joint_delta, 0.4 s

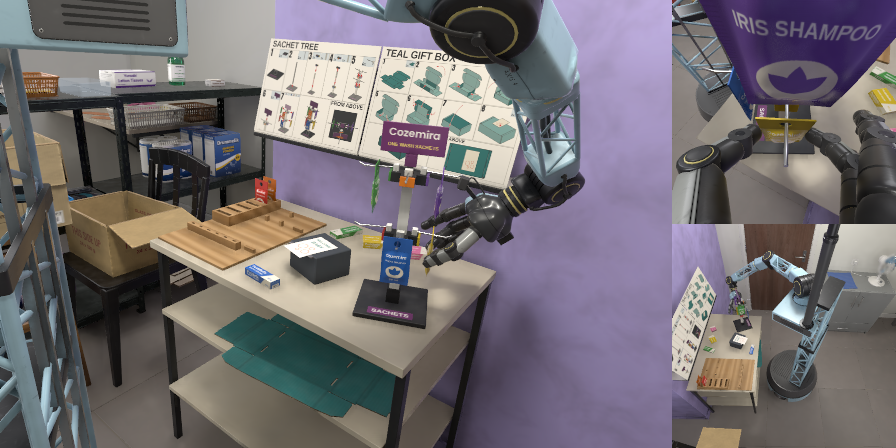R joints 34 98 53 64 -38 79 -42, 678 16 152, -56 44 -70, 61 80 1, 58, tips 0 -42 176, 30 99 175, 0 39 178, -30 98 175. Torso joints 830. Base. Camera 111 -694 552, 39 84 -37, 92 -39 7

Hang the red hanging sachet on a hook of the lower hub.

R493501501473504517489514t500493500i500524484m500508500r500525484 B500500500
